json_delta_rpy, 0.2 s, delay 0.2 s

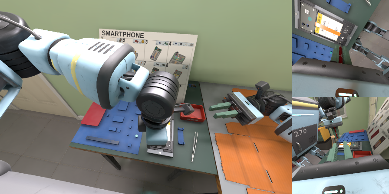R 477 -191 112, -32 95 0, 95 32 0, 20. L 373 10 69, 0 0 -100, -99 -16 0, 10. Base. Head 9 49. Camera 223 12 439, 65 10 -75, 15 -99 0

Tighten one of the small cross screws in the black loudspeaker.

{"left": {"position": {"x": -0.2, "y": 0.0, "z": 0.9}, "rotation": {"roll": 0.0, "pitch": 0.0, "yaw": 21.8}, "grip": 0.00}}
